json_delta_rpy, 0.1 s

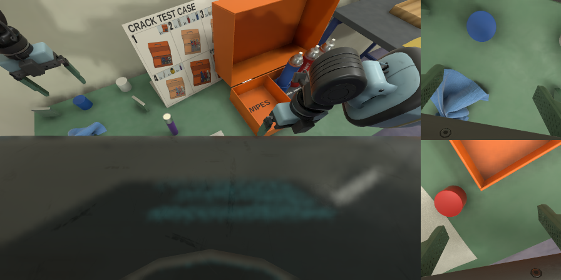R 328 -212 134, 2 1 -100, 18 -98 -1, 110. L 498 514 151, 1 1 -100, 49 -87 -1, 110. Base. Head 0 66. Camera 126 0 521, 41 0 -91, 0 -100 0

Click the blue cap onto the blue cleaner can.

{"right": {"position": {"x": -3.9, "y": 18.3, "z": -2.4}, "rotation": {"roll": -0.2, "pitch": 0.1, "yaw": 1.0}}, "left": {"position": {"x": 1.6, "y": 5.6, "z": -8.4}, "rotation": {"roll": 0.0, "pitch": -0.2, "yaw": 1.7}}}
